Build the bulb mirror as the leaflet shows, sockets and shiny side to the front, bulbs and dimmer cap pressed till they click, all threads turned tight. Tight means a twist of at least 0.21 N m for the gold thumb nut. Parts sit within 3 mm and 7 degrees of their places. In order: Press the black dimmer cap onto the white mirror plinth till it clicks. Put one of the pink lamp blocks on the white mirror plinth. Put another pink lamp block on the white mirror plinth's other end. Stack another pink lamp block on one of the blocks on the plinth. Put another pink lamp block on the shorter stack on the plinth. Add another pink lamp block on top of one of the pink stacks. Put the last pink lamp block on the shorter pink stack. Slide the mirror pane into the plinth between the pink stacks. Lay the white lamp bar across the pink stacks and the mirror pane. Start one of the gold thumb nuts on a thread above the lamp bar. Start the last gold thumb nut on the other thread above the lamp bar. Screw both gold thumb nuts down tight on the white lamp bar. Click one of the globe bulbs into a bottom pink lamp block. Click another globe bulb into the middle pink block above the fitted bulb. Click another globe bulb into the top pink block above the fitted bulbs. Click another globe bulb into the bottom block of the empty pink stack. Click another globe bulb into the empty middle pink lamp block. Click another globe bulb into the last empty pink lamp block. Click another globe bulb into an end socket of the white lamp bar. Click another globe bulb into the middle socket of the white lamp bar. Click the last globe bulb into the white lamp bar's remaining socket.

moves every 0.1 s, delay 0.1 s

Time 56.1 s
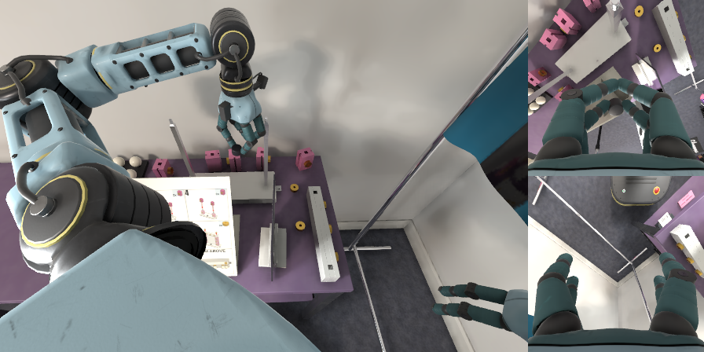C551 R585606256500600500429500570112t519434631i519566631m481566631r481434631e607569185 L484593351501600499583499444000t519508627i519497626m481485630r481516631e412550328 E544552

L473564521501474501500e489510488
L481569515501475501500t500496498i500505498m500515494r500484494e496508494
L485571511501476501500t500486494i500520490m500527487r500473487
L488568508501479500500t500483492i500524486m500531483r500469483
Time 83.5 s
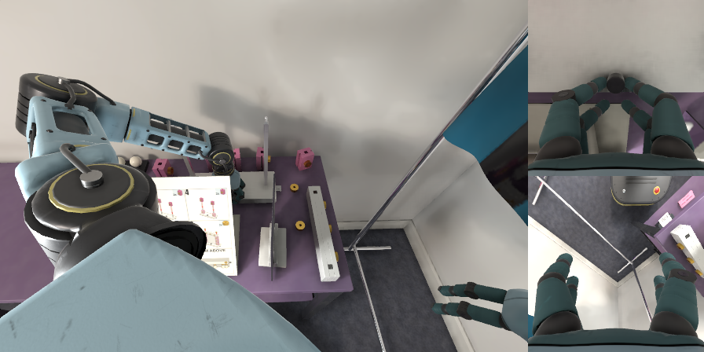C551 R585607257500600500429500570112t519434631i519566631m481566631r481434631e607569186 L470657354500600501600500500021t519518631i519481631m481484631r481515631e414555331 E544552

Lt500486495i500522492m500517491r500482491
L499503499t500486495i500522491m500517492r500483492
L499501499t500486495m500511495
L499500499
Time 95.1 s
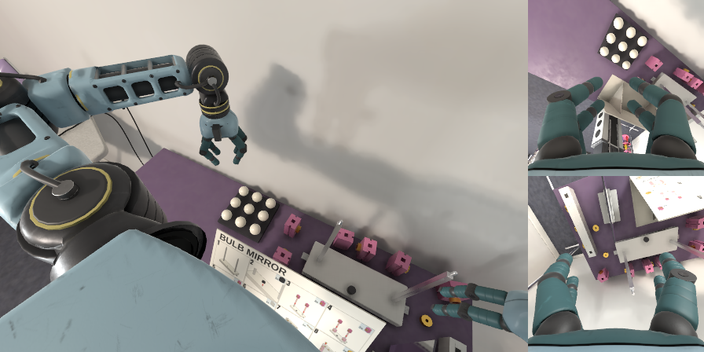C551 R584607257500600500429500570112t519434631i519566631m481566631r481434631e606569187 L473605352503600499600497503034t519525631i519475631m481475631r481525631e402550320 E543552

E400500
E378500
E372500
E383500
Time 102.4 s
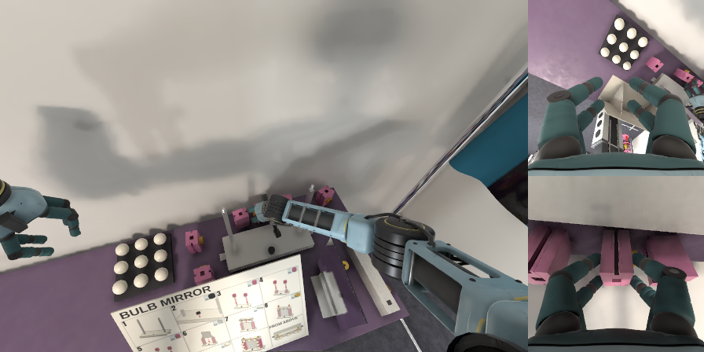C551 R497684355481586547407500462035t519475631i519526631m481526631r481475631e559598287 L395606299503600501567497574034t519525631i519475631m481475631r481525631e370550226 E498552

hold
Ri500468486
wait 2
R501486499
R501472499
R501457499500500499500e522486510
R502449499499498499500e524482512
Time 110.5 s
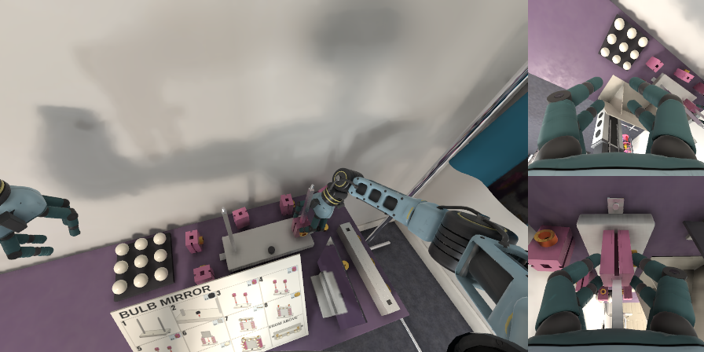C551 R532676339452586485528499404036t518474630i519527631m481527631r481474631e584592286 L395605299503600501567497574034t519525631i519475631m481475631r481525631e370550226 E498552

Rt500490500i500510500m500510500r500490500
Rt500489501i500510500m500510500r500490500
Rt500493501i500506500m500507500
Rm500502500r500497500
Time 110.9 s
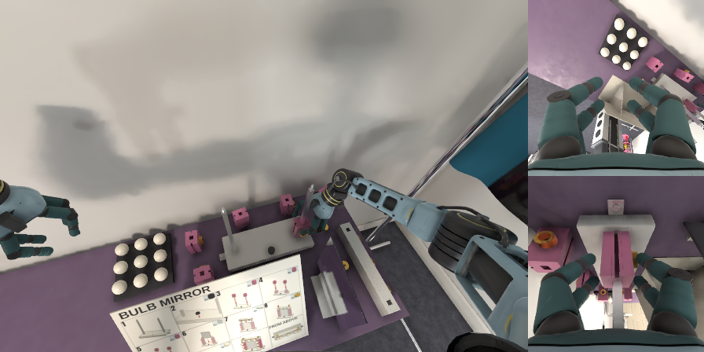C551 R532677339452586485528499404055t518464631i519536631m481535631r481465631e584592285 L395605299503600501567497574034t519525631i519475631m481475631r481525631e370550225 E498552

hold
hold
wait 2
R511491503 L508510502501496498500t500512500i500488500m500488500r500512500
R522482506 L516522506501491496500t500513500i500487500m500487500r500513500
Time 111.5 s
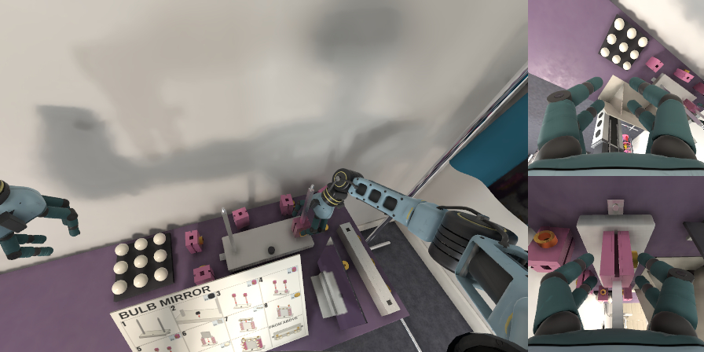C551 R532677339452586485528499404057t518463631i519536631m481536631r481464631e584592285 L395605299503600501567497574035t519525631i519475631m481475631r481525631e370550226 E498552

R533473509 L526537510502485493500
R536467509 L532547513502480491500m500494500
R533455506 L537553513502477489500
R528444501 L539556511501476488500
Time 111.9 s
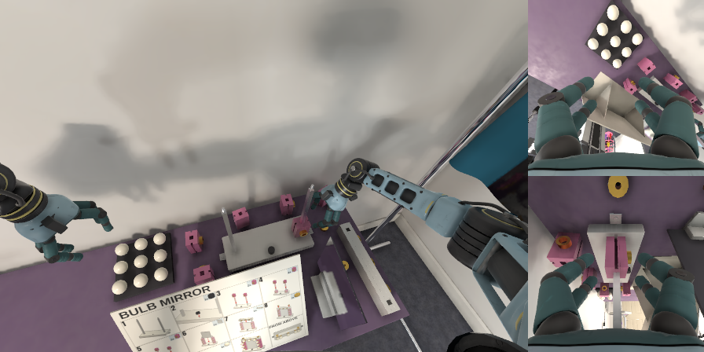C551 R543667342452586485528499404057t518463631i519536631m481536631r481464631e590588284 L403619303511599504552491585059t519538631i519463631m481463631r481537631e369551230 E498552

R526436492 L541557507500476487500
R528436485 L541558504500476486500
R538450474 L542557499499475486500
R549467465 L542557495497475485500
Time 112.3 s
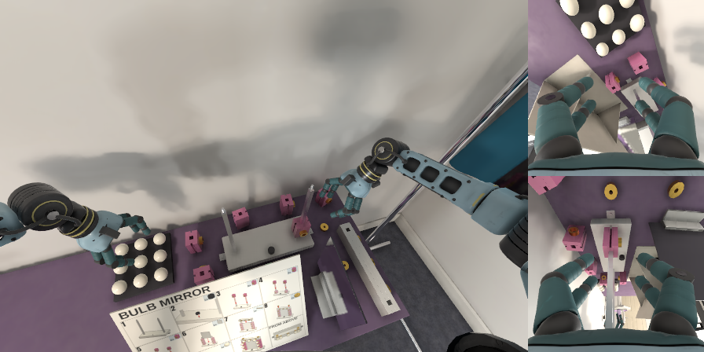C551 R551649340452587486528500404057t518463631i519537631m481536631r481464631e603578279 L416636306523597507528487595059t519538631i519462631m481462631r481538631e369553240 E498552

R556484461 L543556490496476485500
R555493462 L542555487495476485500e508519531
R546498468 L539551484494478486500
R534500475 L535545484494480487500
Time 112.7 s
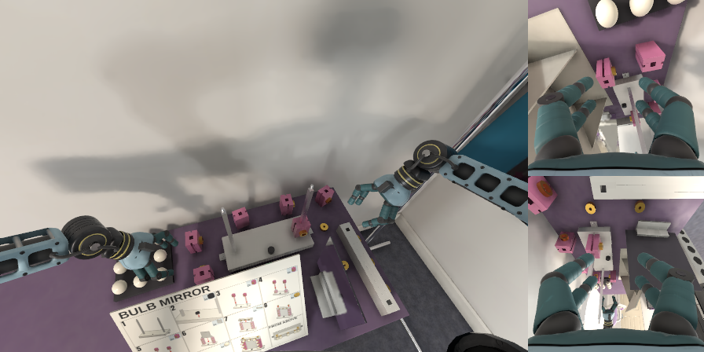C551 R570640327452586486528500404057t518463631i519537631m481536631r481464631e615570266 L432658303538592511493491599059t519538631i519462631m481462631r481538631e371560251 E498552

R520500485 L528537485494484489500
L521528488496488492500
L512516492498493495500
hold
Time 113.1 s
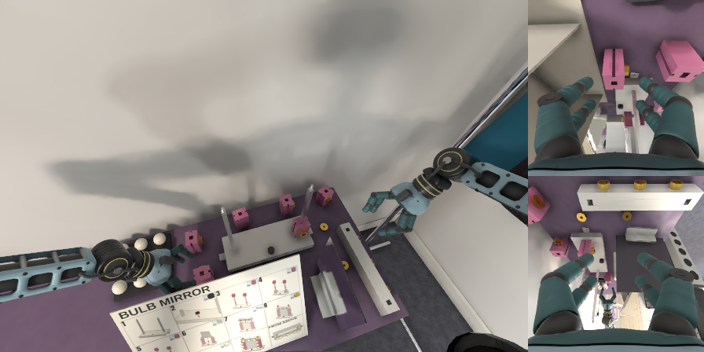C551 R577641322452586485528499404057t518463631i519537631m481536631r481464631e619566260 L442671298547587513475500597059t519538631i519462631m481462631r481538631e374567258 E498552

hold
hold
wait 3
R499500499 L499500500
hold
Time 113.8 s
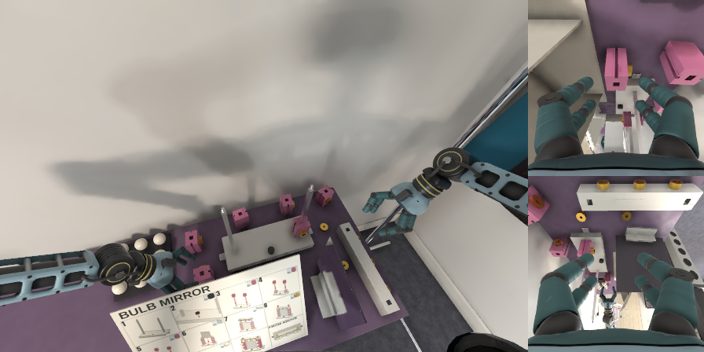C551 R577641322452586485528499404057t518463631i519537631m481536631r481464631e619566260 L443672298548587513473500596059t519538631i519462631m481462631r481538631e375568258 E498552

hold
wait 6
L503509500
L507518501
L510524502
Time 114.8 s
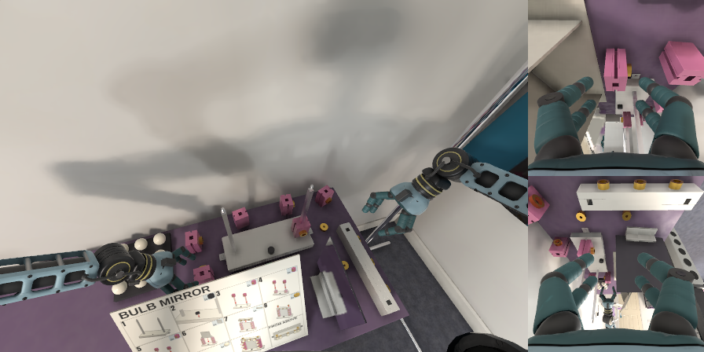C551 R577641322452586485528499404057t518463631i519537631m481536631r481464631e618566260 L443672298548587513473500596059t519538631i519462631m481462631r481538631e375569259 E498552

L511524502
L511522502500500500500
L510520501
L507513501
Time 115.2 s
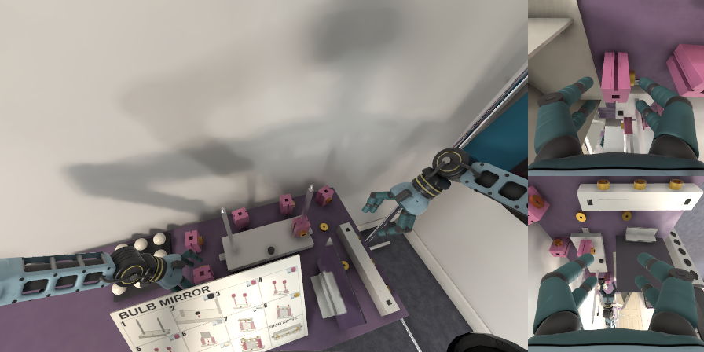C551 R577641322452586485528499404057t518463631i519537631m481536631r481464631e618566260 L446681299548587513473500596059t519538631i519462631m481462631r481538631e379575263 E498552

hold
hold
hold
Lt500495500i500505500m500505500r500495500
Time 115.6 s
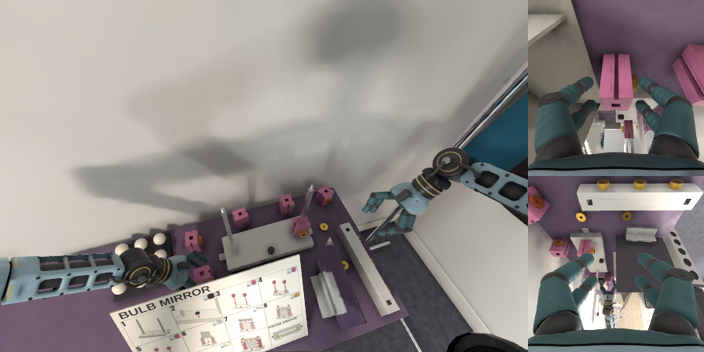C551 R577641322452586485528499404057t518463631i519537631m481536631r481464631e618566260 L448684300548587513473500596059t519538631i519462631m481462631r481538631e382577265 E498552

hold
Lt500495500i500505500m500505500r500495500
Lt500495500i500505500m500505500r500495500
Lt500495500i500505500m500505500r500495500
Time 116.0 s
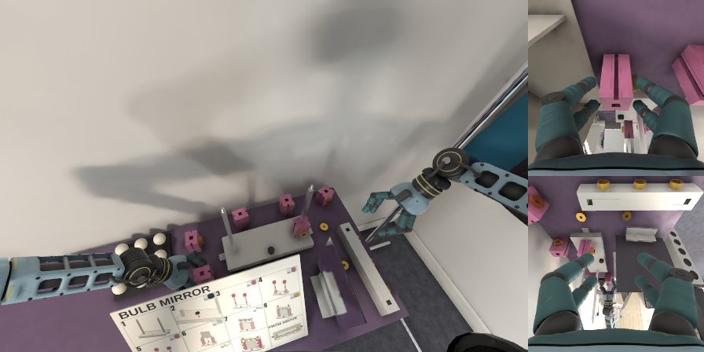C551 R577641322452586485528499404057t518463631i519537631m481536631r481464631e618566260 L448684300548587513473500596050t519533631i519467631m481467631r481533631e382577265 E498552

Lt500495500i500505500m500505500r500495500
Lt500495500i500505500m500505500r500495500
Lt500495500i500505500m500505500r500496500
Lt500495500i500506500m500505500r500495500
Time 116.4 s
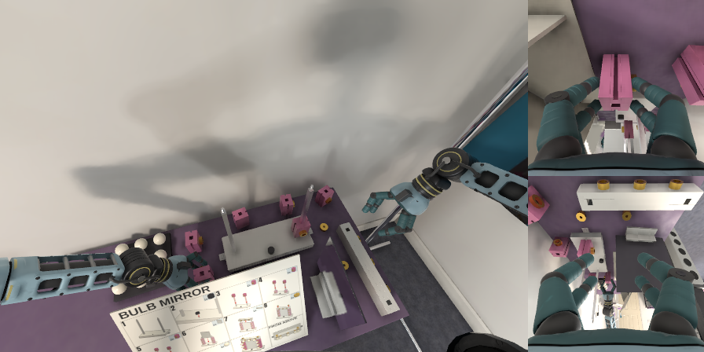C551 R577641322452586485528499404057t518463631i519537631m481536631r481464631e618566260 L448684300548587513473500596038t519527631i519472631m481472631r481528631e382577265 E498552

Lt500500499i500501500m500501500r500499500
Lt500492498i500513497m500512497r500489498
Lt500483494i500525491m500524491r500477492
Lt500477491i500534485m500533486r500468486
Lt500478492
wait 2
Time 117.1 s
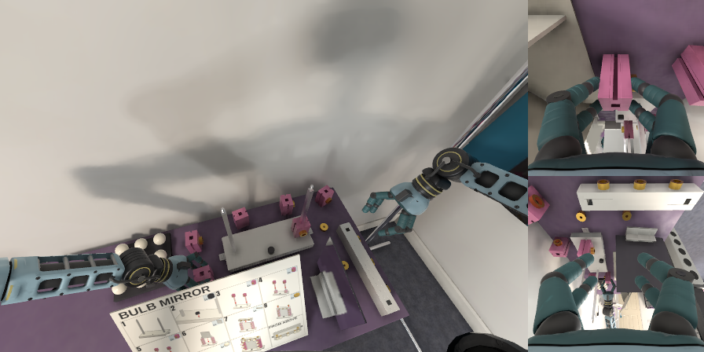C551 R577641322452586485528499404057t518463631i519537631m481536631r481464631e618566260 L448684300548587513473500596033t519524630i519474631m481475631r481525630e382577265 E498552

L500485499
L500470499
L500455500e484475487
L499448500e484472485
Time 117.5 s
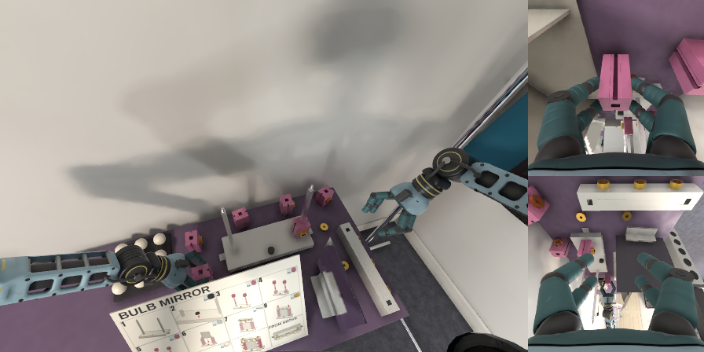C551 R577641322452586485528499404057t518463631i519537631m481536631r481464631e618566260 L448678299548587513473500596033t519524630i519474631m481475631r481525630e380575263 E498552

L498445503499500499500
L496445507498501499500
L494446512497501500500
L492447516496502500500
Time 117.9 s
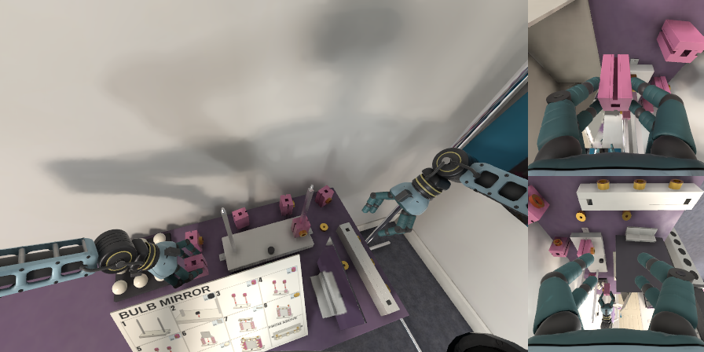C551 R577641322452586485528499404057t518463631i519537631m481536631r481464631e618566260 L447660302548587512473501596033t519524630i519474631m481475631r481525630e374566258 E498552

L490448517496502500500
L491448517496503500500
L494449515498508501500
L499453513500514502500
